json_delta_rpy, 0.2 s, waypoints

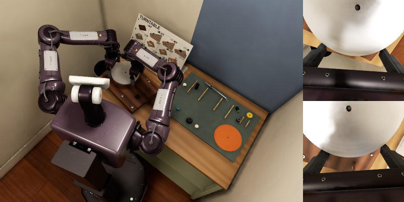R 524 42 126, -1 -1 -100, 100 0 -1, 110. L 522 196 127, 0 0 -100, -100 -1 0, 110. Base. Camera -196 -279 1293, 45 13 -88, 38 -92 6

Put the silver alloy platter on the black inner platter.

{"right": {"position": {"x": -1.7, "y": 12.4, "z": -1.4}, "rotation": {"roll": 2.1, "pitch": -0.4, "yaw": 0.3}}, "left": {"position": {"x": 0.6, "y": -10.9, "z": -0.9}, "rotation": {"roll": -2.1, "pitch": 0.0, "yaw": -0.1}}, "base": {"forward": 0.0, "left": 0.1, "turn_left": 0.0}}
